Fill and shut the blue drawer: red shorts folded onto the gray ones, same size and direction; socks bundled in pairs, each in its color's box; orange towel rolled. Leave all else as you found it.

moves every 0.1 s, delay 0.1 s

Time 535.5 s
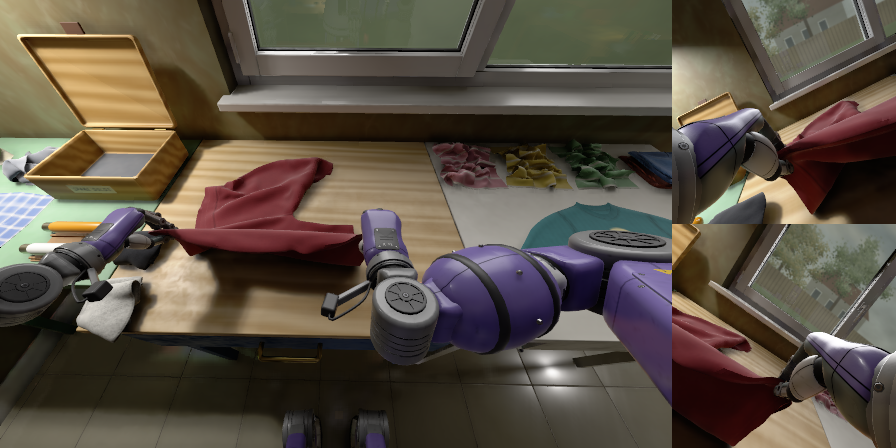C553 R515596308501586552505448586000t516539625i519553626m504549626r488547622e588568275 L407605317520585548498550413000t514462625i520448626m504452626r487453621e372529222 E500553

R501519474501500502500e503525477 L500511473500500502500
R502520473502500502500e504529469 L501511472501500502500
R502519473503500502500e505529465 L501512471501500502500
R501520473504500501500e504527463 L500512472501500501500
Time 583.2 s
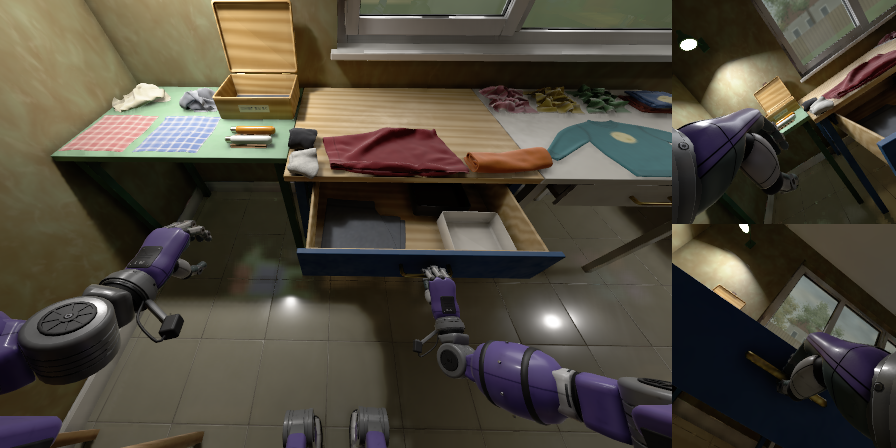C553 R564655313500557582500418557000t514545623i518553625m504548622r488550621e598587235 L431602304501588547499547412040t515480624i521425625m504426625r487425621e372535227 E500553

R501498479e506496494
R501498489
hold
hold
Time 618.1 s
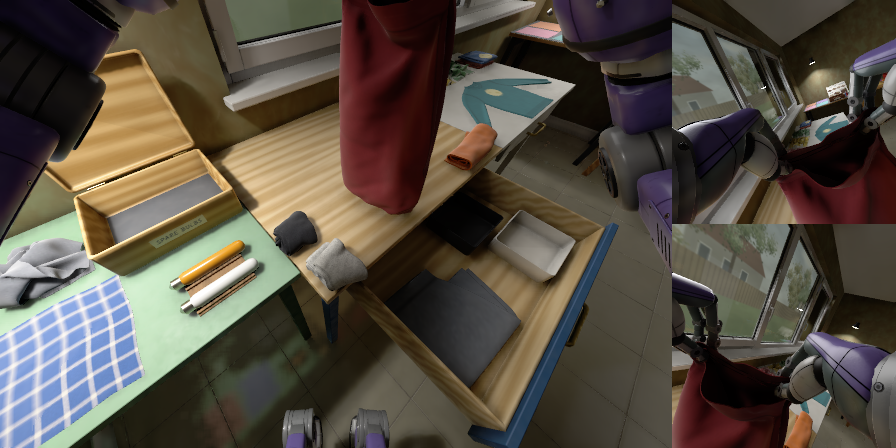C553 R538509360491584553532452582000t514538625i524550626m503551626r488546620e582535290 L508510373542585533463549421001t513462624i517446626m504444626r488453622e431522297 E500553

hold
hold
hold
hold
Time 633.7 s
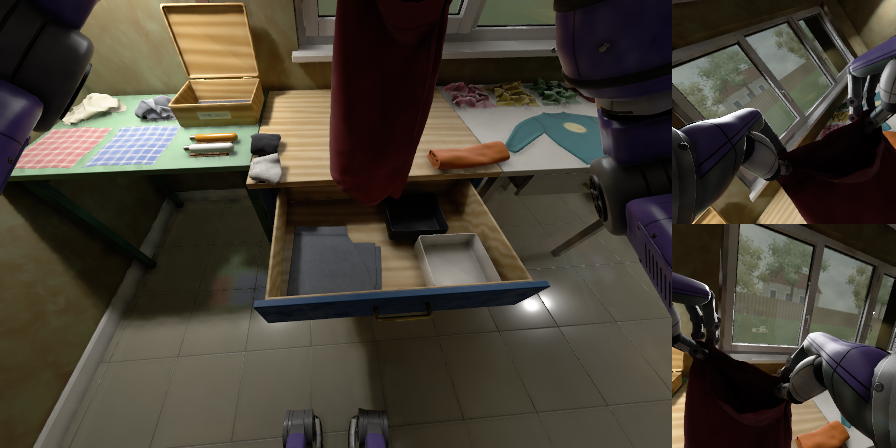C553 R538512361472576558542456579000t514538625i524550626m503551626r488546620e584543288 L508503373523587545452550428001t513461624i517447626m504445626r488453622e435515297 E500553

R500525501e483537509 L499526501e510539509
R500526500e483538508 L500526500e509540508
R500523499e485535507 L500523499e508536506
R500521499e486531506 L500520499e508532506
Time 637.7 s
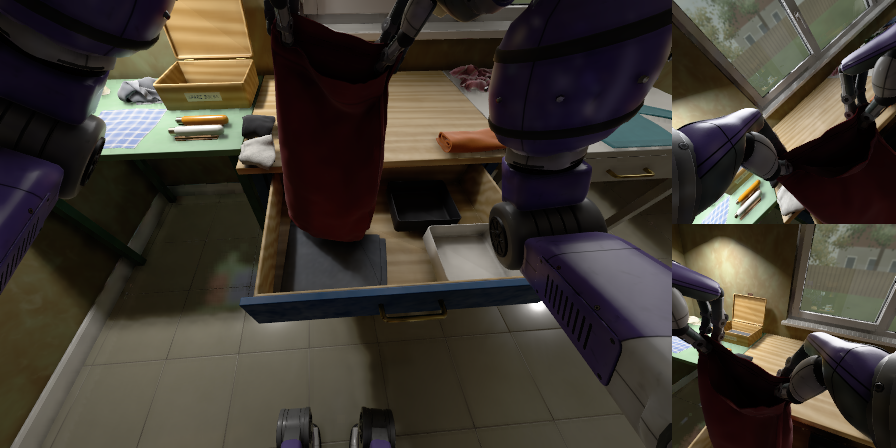C553 R516531345451585518495477597000t515538625i524550626m503551626r488546620e566562287 L484523345499597526484525405001t513461624i517447626m504445626r488453622e426532294 E500553

hold
hold
hold
hold
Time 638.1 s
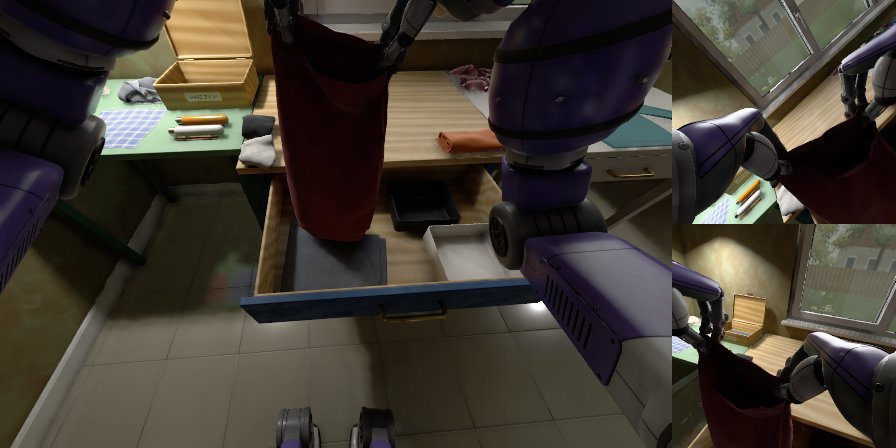C553 R516531345451585518495477597000t515538625i524550626m503551626r488546620e566562287 L484523345499597526484525405001t513461624i517447626m504445626r488453622e426532294 E500553

hold
hold
hold
hold
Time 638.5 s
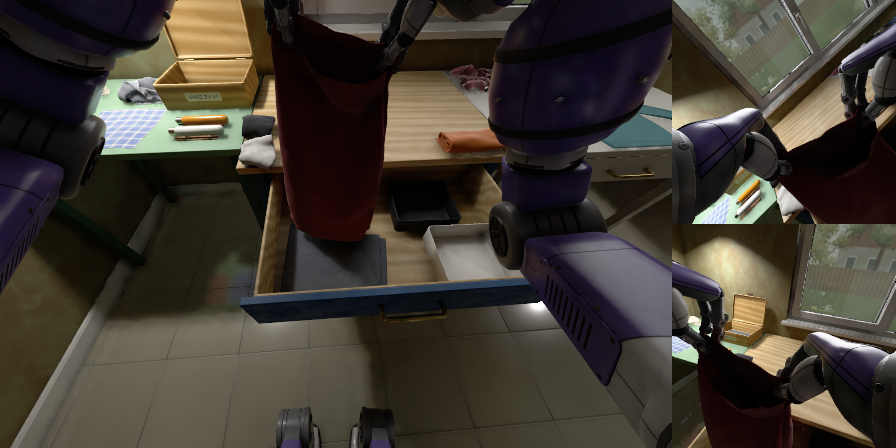C553 R516531345451585518495477597000t515538625i524550626m503551626r488546620e566562287 L484523345499597526484525405001t513461624i517447626m504445626r488453622e426532294 E500553

hold
hold
hold
hold
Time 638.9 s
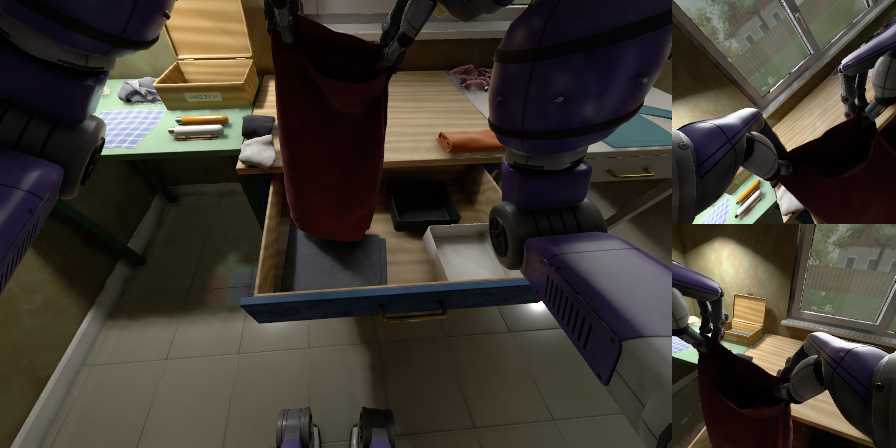C553 R516531345451585518495477597000t515538625i524550626m503551626r488546620e566562287 L484523345499597526484525405001t513461624i517447626m504445626r488453622e426532294 E500553

hold
hold
hold
hold
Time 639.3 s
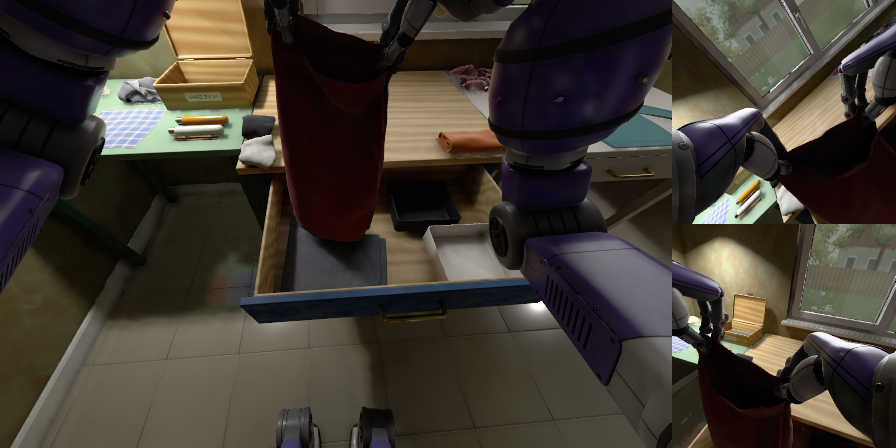C553 R516531345451585518495477597000t515538625i524550626m503551626r488546620e566562287 L484523345499597526484525405001t513461624i517447626m504445626r488453622e426532294 E500553

hold
hold
hold
hold
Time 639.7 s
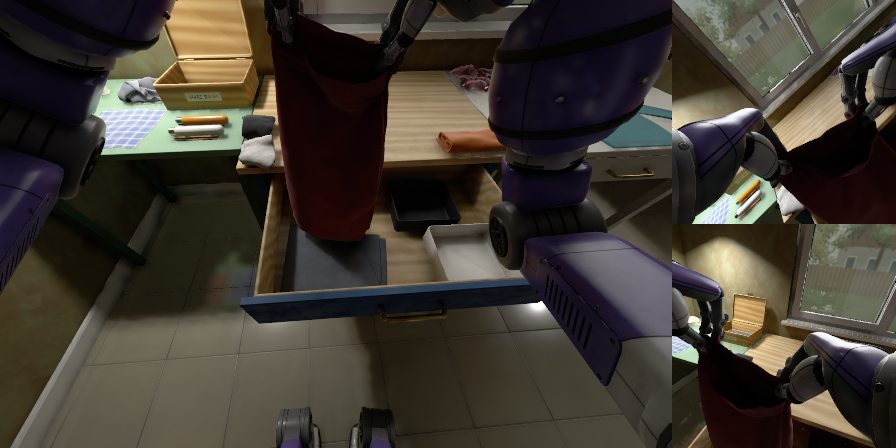C553 R516531345451585518495477597000t515538625i524550626m503551626r488546620e566562287 L484523345499597526484525405001t513461624i517447626m504445626r488453622e426532294 E500553

hold
hold
hold
hold
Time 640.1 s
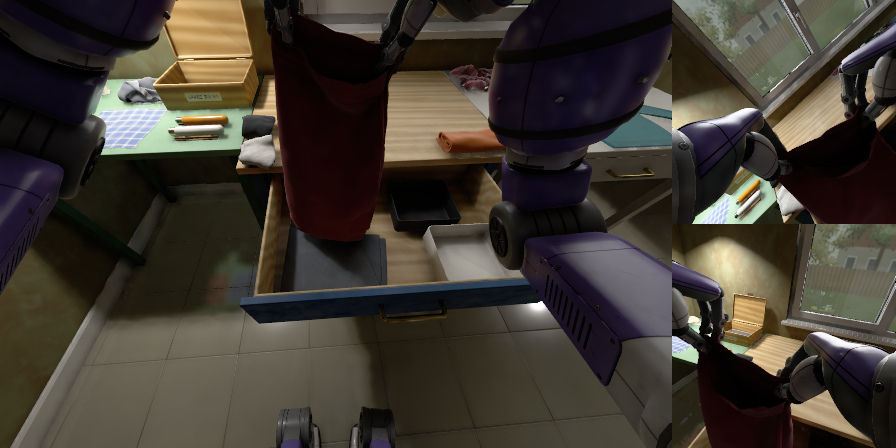C553 R516531345451585518495477597000t515538625i524550626m503551626r488546620e566562287 L484523345499597526484525405001t513461624i517447626m504445626r488453622e426532294 E500553

hold
hold
hold
hold
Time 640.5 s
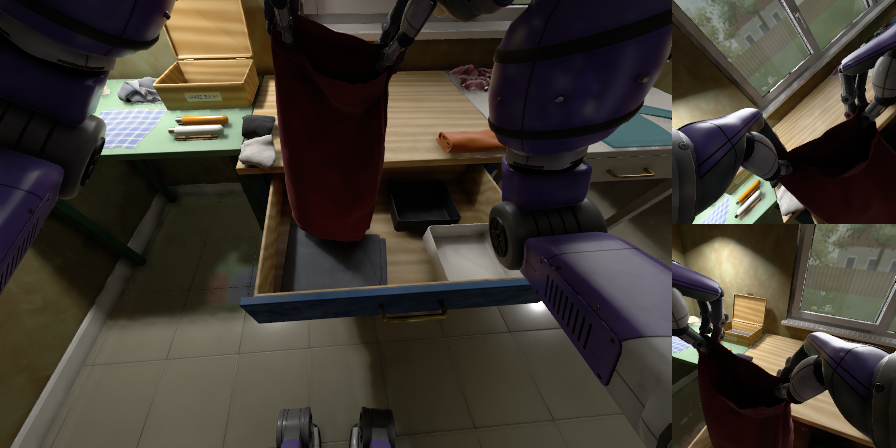C553 R516531345451585518495477597000t515538625i524550626m503551626r488546620e566562287 L484523345499597526484525405001t513461624i517447626m504445626r488453622e426532294 E500553

hold
hold
hold
R505500505500501500500 L503499507500501500500
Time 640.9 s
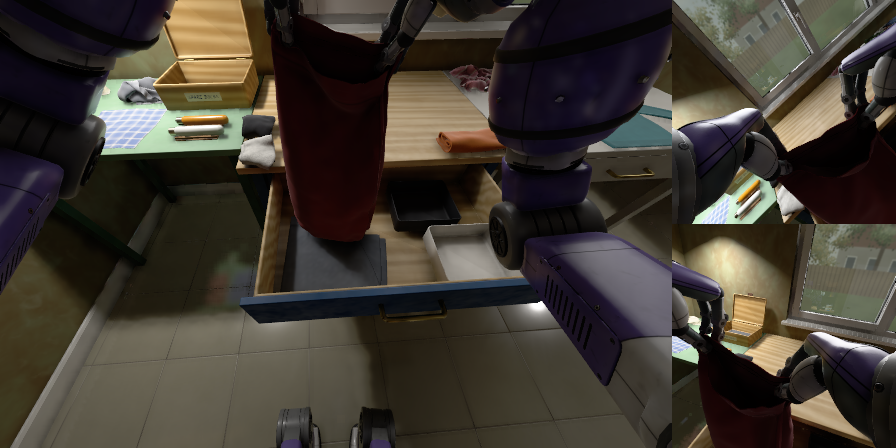C553 R516531345451585518495477597000t515538625i524550626m503551626r488546620e566562287 L484523345499597526484525405001t513461624i517447626m504445626r488453622e426532294 E500553

R510501510500502500500 L508500514500502500500
R514502513500503500500 L511501517500503500500
R515503512500504500500 L513502517501503500500
R513504510500504500500 L511503515501503500500
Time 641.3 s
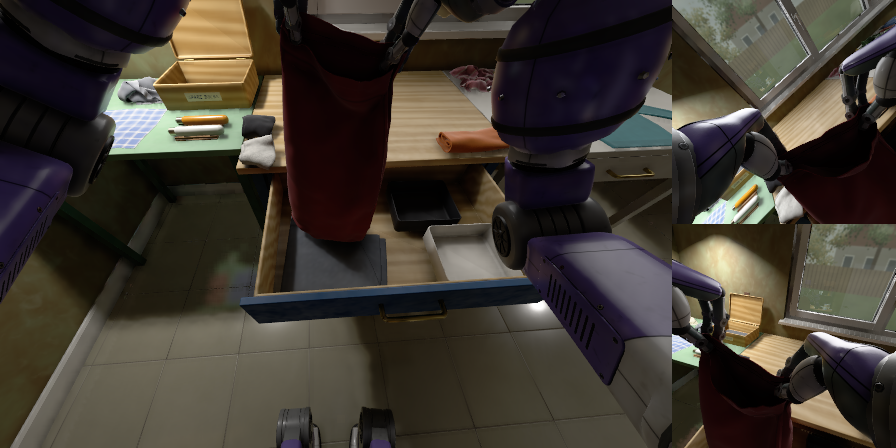C553 R519532349452585519497477597000t515538625i524550626m503551626r488546620e567562287 L487523350500597525481525405001t513461624i517447626m504445626r488453622e428532295 E500553

R512505507500504500500 L510504513501504500500
R509506505500504500500 L507506509500504500500
R507506502500504499500 L505507505500504500500
R504507499499503499500 L502507501500503500500
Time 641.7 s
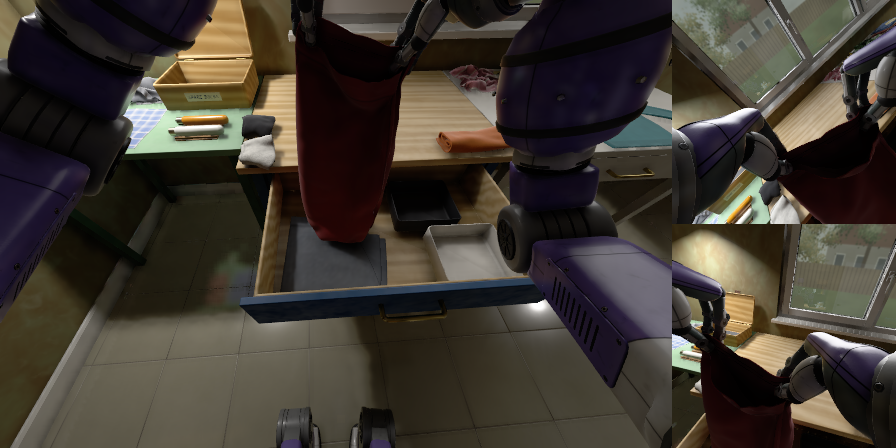C553 R524534352452585521502477597000t514538625i524550626m503551626r488546620e568563286 L491525355501597526476525406001t513461624i517447626m504445626r488453622e432532296 E500553

R503509495 L501509497498502501500
R502511491498501500500 L500510492497502501500
R501511487497500500500 L500511488497502501500
R500510485497500499500 L498511487497501501500
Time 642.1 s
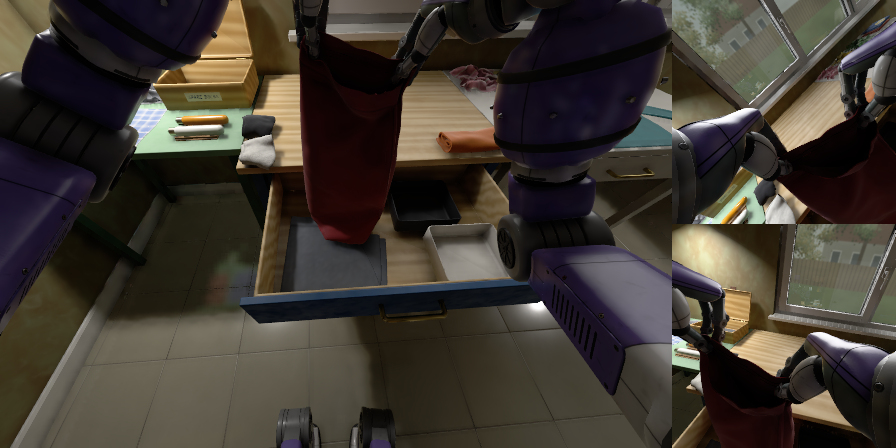C553 R524538350453586521505479598000t514538625i524550626m503551626r488546620e569566284 L492530354501597523473522406001t513461624i517447626m504445625r488453622e431535295 E500553

R500509486497499499500 L498510488497500501500
R499507487497499500500 L498508487497500501500
R499507486497499500500e508503495 L497508486
R498506485e515500495 L496508486498500501500
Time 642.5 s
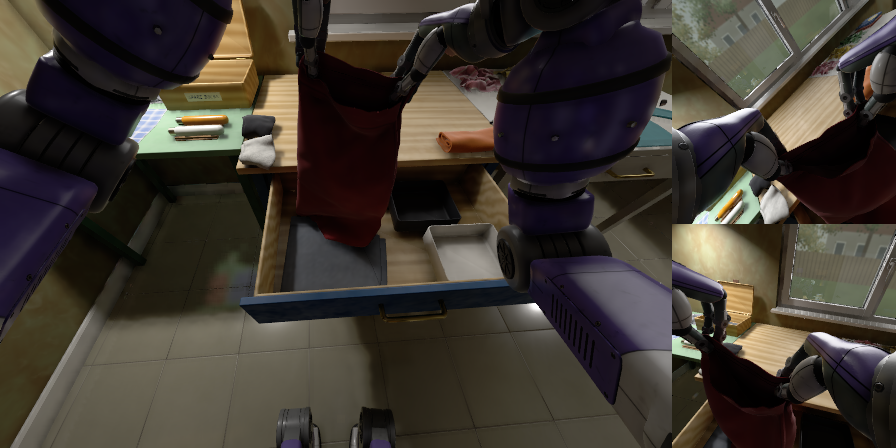C553 R524542344453587517504483599000t514538625i524550626m503551626r488546620e570569282 L491534348500598519472518406001t513461624i517447626m504445625r488453622e429538295 E500553

R498506485498499499500e518498494 L497507486497500501500e493501498
R498506485497498500500e517497494 L497507486497500501500e490496497
R497506486497498500500e512498495 L496507486497500501500e487493496
R497507487497499500500e511499495 L496508486497500501500e486492496
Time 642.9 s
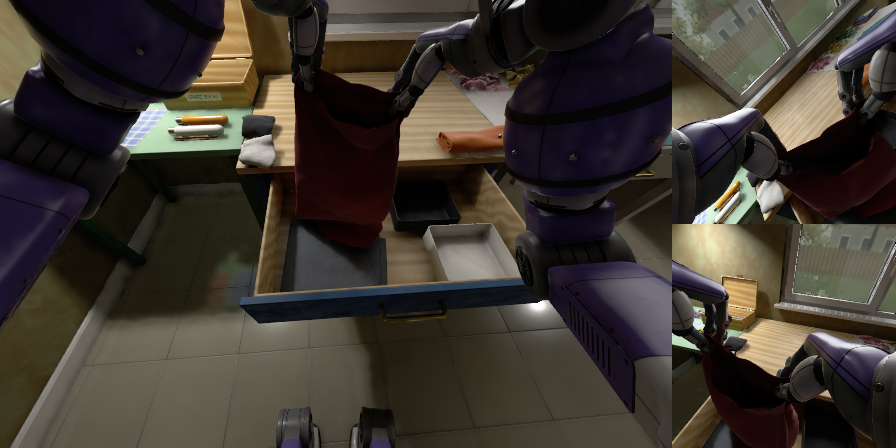C553 R522545337453587513502486599000t514538625i524550626m503551626r488546620e576569279 L490538342499599516472515405001t513462624i517447626m504445625r488453622e426539294 E500553

R497507488497499500500e513497495 L496508487497500501500e487492496
R497507487497498500500e510499495 L496509487497500501500e489496496
R497507488498498499500e506502496 L496509487497499500500e489496496
R497507488498498499500e508500495 L496509488497499500500e489494496
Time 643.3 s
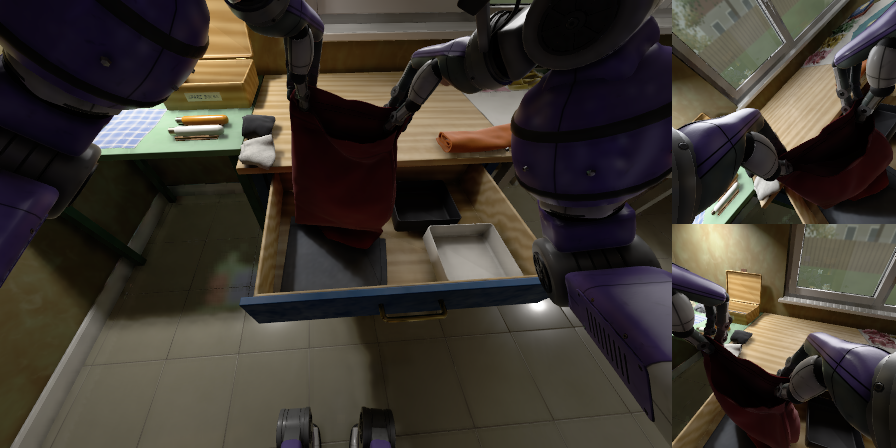C553 R521548332453588508500491600000t514538625i524550626m503551626r488546620e581569277 L488542336497599512472511405001t513462624i517447626m504445625r488453622e420536292 E500553

R496507488497498500500e512497495 L495509488497499501500e490496496
R496508489497498500500e509499495 L495509488497499501500e490495496
R496508489497498500500e504502496 L495510488497499501500e489494495
R496508489497497500500 L495510488497500501500e490496495
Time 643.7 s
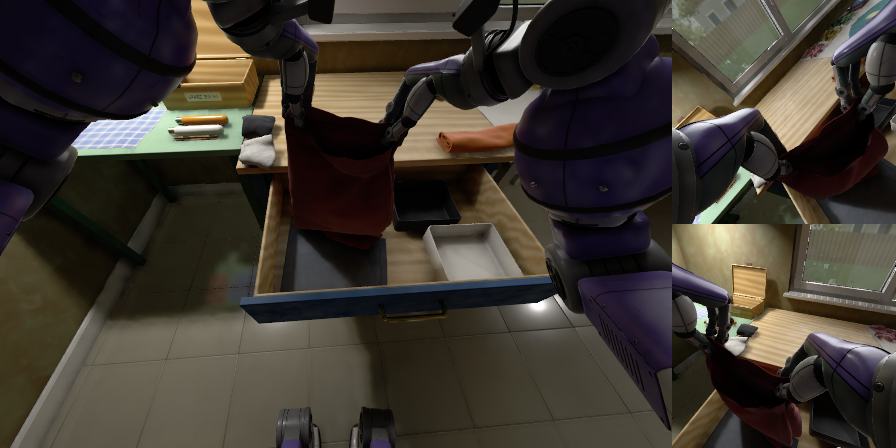C553 R519552327453588504497494600000t514538625i524550626m503551626r488546620e584569275 L486546330497600508474507404001t513462624i517447626m504445625r488453622e416535290 E500553

R496508489 L495511488497500501500
R496508490498498500500 L495510489497499501500
R495508491497498499500 L494510489497499501500
R496507492497498499500 L495509492497499501500
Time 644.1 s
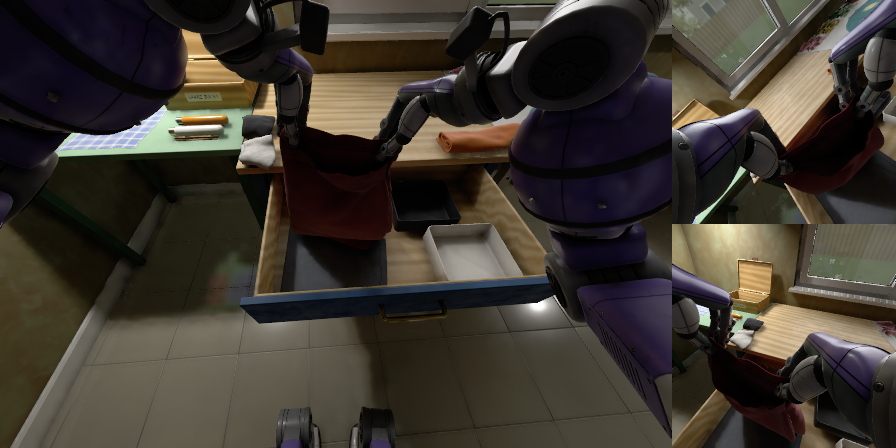C553 R517556322453588499494497600000t514538625i524550626m503551626r488546620e584571273 L484551325495600504475503403001t513462624i517447626m504445625r488453622e412535288 E500553

R497505494 L497507494e494498497
L498503497499500500500
L499500499
hold
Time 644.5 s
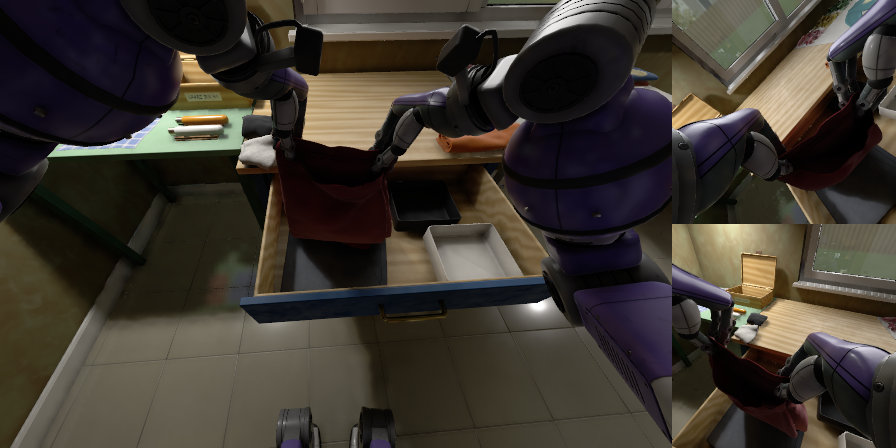C553 R515558319454589496492500600000t514538625i524550626m503551626r488546620e584572273 L482553322495600501476500403001t513462624i517447626m504445625r488453622e410535287 E500553

hold
hold
hold
hold
